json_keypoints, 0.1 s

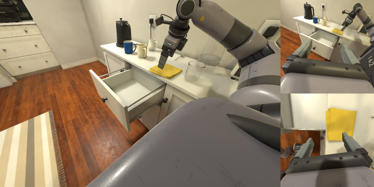R 383 -445 916, 32 -18 -93, 22 -94 25, 94. L 354 82 1024, 40 -89 -22, -91 -41 -3, 94. Camera 122 -55 1095, 57 -49 -66, -65 -76 0
{"right": {"points": [345.1, -423.6, 1028.0, 370.7, -391.0, 901.8, 396.0, -498.3, 930.6]}, "left": {"points": [305.0, 188.4, 1050.0, 301.5, 58.5, 1022.3, 405.6, 105.1, 1025.6]}}

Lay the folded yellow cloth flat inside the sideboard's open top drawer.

{"right": {"points": [379.3, -417.7, 1008.9, 396.0, -412.2, 877.2, 413.4, -514.5, 924.5]}, "left": {"points": [304.9, 188.4, 1050.1, 301.3, 58.6, 1022.3, 405.4, 105.0, 1025.7]}}
